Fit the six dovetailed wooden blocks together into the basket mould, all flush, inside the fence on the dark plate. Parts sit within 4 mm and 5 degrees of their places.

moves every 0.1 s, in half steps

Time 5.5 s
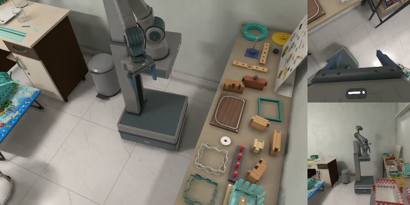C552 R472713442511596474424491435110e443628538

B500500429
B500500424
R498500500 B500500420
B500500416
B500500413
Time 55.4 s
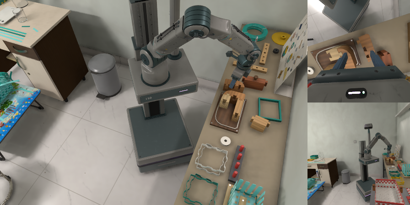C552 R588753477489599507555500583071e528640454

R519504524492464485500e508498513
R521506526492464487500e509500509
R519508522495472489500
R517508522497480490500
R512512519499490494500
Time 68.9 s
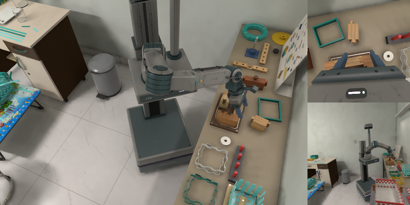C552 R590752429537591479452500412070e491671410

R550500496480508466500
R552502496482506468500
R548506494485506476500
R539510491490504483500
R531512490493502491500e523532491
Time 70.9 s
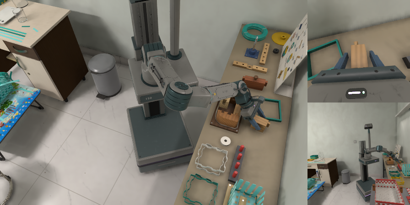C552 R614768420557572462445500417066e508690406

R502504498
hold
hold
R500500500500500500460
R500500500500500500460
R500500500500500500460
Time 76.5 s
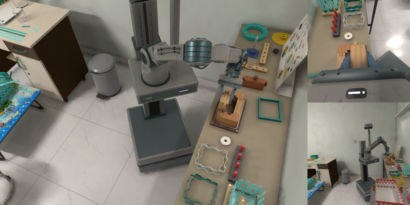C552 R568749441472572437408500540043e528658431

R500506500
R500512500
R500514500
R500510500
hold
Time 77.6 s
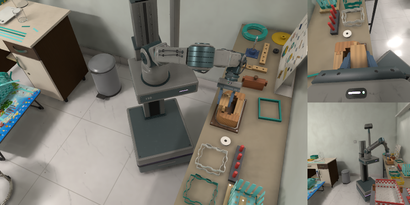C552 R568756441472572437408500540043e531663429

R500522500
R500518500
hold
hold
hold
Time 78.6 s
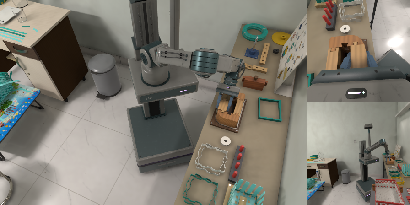C552 R568764441472572437408500540043e535668429

R500514500
hold
hold
hold
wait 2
R500502500500500500528
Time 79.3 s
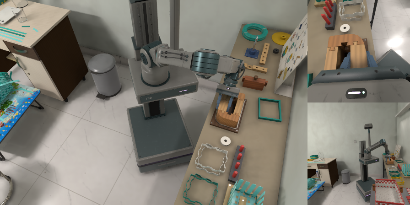C552 R568766441472572437408499540043e536669429

R500500500
hold
hold
hold
hold
R498466500e484480500
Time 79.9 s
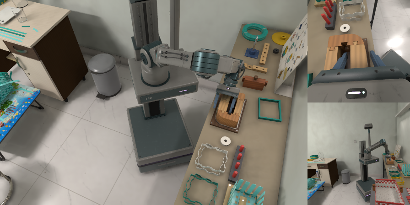C552 R568765441472572437408499540071e536669429

R500436502500498500500e470460506
R502430504500492500500e467452510
R507448505500484500500e473460513
R515458508500472500500e477464513
R520460516500464500500e479468513
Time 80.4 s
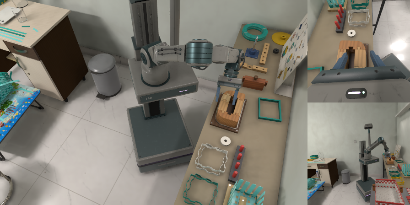C552 R570752442480572434404500529071e529659431

R525464521500460500500e483472512
R527472525500460500500
R529480525500460500500
R531484526500458500500
R529490527500458500500e492492503
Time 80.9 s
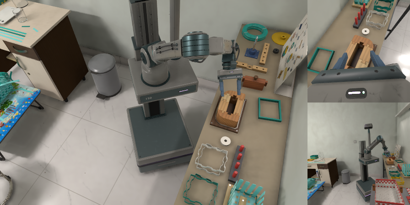C552 R578745449507572431401500490071e526653434

R530492529500460500500e492496499
R529496527500460500500e492496497
R530496529500458500500e490494497
R528498529500458500500e489496495
R528498529500458500500e487500493
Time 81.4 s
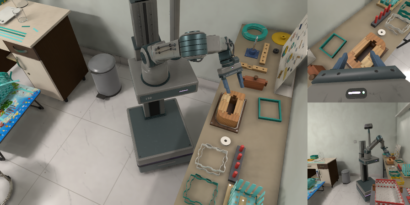C552 R585744456530573438411499455071e524652434

R528498529500460500500e487500490
R526500529500460500500
R526500529502460500500
R526500529502458500500
R526500529500458500500e482508482
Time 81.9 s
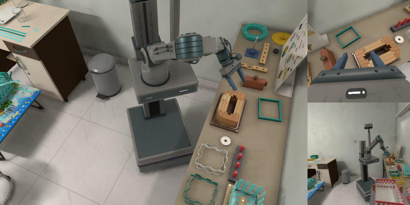C552 R592744463550573454432500426071e520652431

R526500531500458500500e486512482
R526500531500460500500e484512482
R526500531500458500500e484510482
R524500531500458500500e484512482
R526500533500458500500e486512484
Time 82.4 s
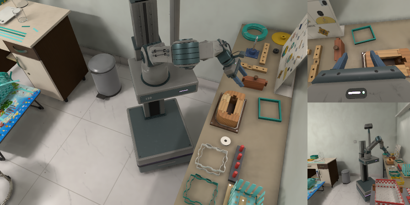C552 R598744471563573474463499407071e516654427

R526502535500460500500e490512485
R526502535500460500500e492512487
R526502535500460500500e494512487
R528502535500458502500e499512488
R531504539500458502500e507512493
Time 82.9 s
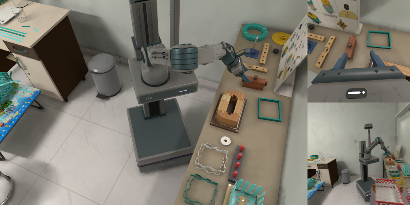C552 R606744480568573498499499400071e515657424

R533506538500460500500e514510498
R530508533502468500500
R529510525502478500500
R526510517500488500500
R524512513
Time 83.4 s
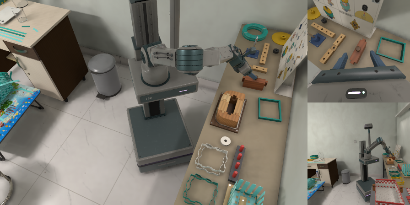C552 R613747487567573513520499402071e520660425

R513508509
hold
hold
hold
hold
R516518502500502500473
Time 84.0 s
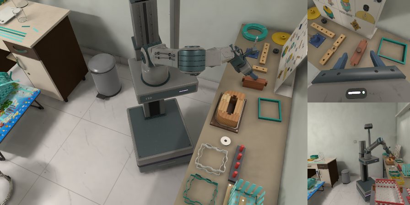C552 R615747488567573513520500402071e522661425

R531536506
R539550507
R535550506500502500500
R527542505e536550494
R521532504
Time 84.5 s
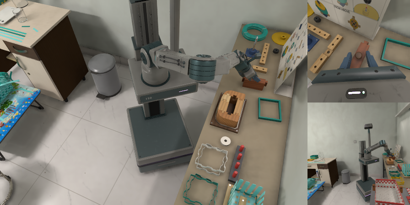C552 R623759489567574512518500402044e533672424

R510516503
hold
R500500500
hold
R500500500500500500460
R500498500500500500460
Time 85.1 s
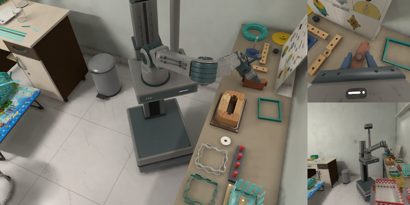C552 R624760490567573512518500402026e534675424

R500500498500500500474
hold
hold
R500500500
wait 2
R500470500
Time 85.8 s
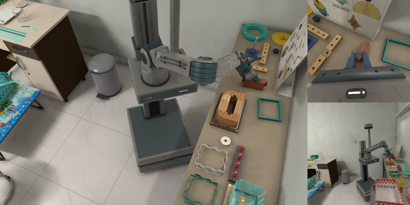C552 R624760490567573512518500402021e534675424

R500438500
R498412500e467422526
R498410498500504500500e463426527
R495424491500514500500e467438526
R488440483500526498500
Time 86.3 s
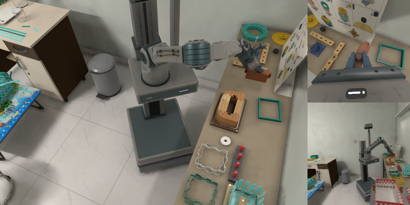C552 R623742489567574510514500401021e527658430

R479454472500534498500
R473464463500538500500
R469474457500538500500
R467482460500538500500
R467488460500540500500e486480514
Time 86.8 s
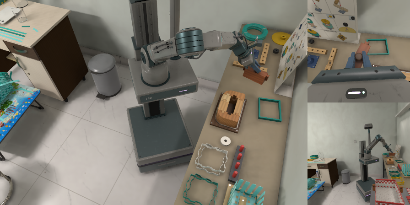C552 R616733479566573486479500402021e520649435

R467492460500540500500
R467496462500540500500
R467496462500540498500
R467498464500540500500
R467498462500540500500e502488514
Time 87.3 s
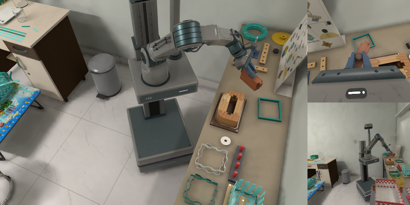C552 R608733470559573465449500414021e518644439

R467498462500540500500
R467500464500538500500
R465500464500538500500
R465498464500540500500
R463498462500540500500
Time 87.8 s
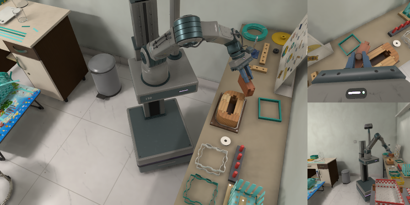C552 R599733460541573446421500439021e519642442

R463500462500540500500e503498506
R461500462500540500500e500500502
R461500460500540500500e500498502
R459498459500540500500e496496502
R455500457500538500500e494496499
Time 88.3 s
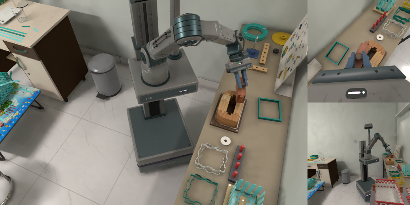C552 R589733450520574435405500470021e519641443

R455506459500536500500e492500497
R459510461500530500500e493502495
R470516469500520500500
R480522480500510500500
R489524491
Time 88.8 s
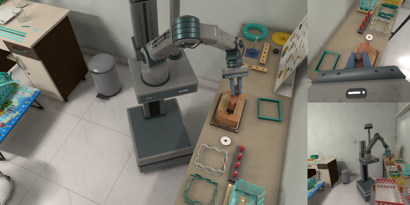C552 R581737442507574433401500489021e517641442

R498520498
R500510500
hold
hold
hold
hold
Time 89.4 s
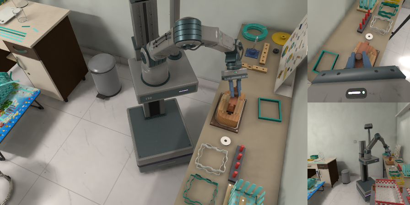C552 R581739442508574433401500489021e519643441

R500508502
R500516502
R500520502
R498518500
R498514500
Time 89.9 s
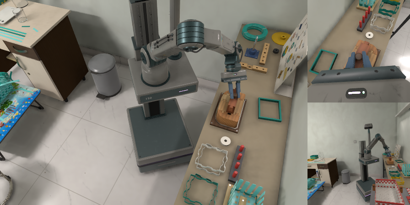C552 R581743442508573433401500489021e521645440

R500512500
hold
hold
R498498500
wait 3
R500510500
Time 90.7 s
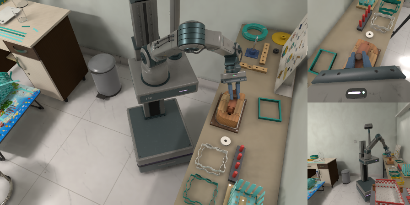C552 R581744442508574433401500489021e522646440

R500522500
R500530500e521524487
R498528502e519524488
R498524502
R500518500
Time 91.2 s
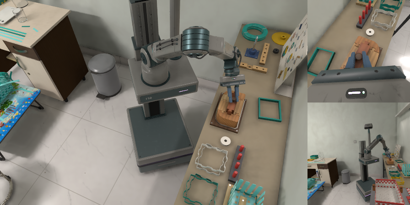C552 R581751442508573433401500489021e526650437

hold
R500502500
hold
hold
R500508500
R498518500
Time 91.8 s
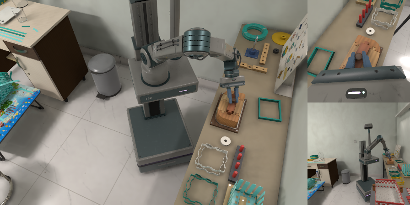C552 R581752442508574433401500489021e527651437

R500524500
R500524500
R500518500
R498514500
hold
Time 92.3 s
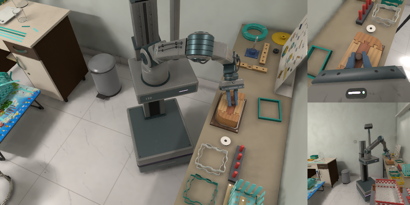C552 R581757442507573433401500489021e530655436

hold
hold
hold
hold
R498504500500500500539
R498500500
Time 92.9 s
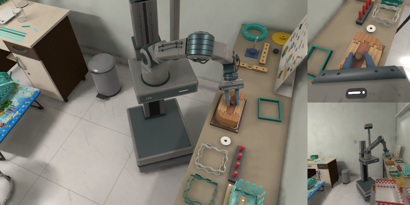C552 R581757442508573432401500489050e530655436

hold
hold
hold
hold
R499476512500500500540
R499454526500500500540e484472516
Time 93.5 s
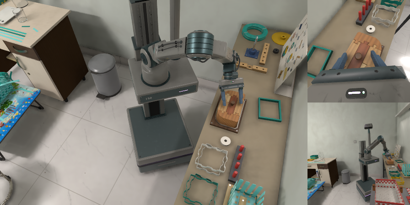C552 R580756442508573432401500489074e530654436

R495434541500500500536e479460527
R494432549e480456533
R494434555e482456538
R494440555e486464538
R494450549
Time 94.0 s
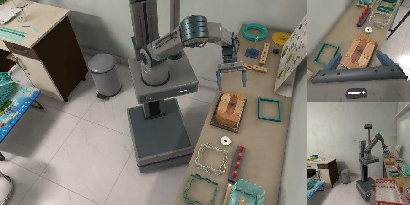C552 R579738456508573432401500489110e525643445

R495458541
R496470533
R497478523
R497488512
hold
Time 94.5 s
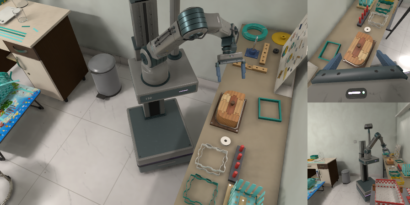C552 R578732462508573432401500489110e524639450

hold
hold
hold
hold
hold
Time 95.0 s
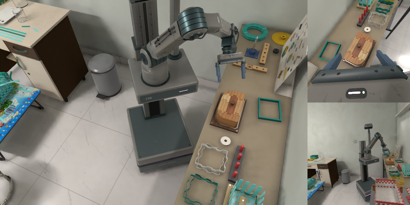C552 R578733462508573432401500489110e524639450

hold
hold
hold
hold
hold
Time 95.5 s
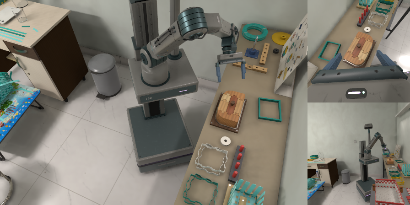C552 R578733462508573432401500489110e524639450

done
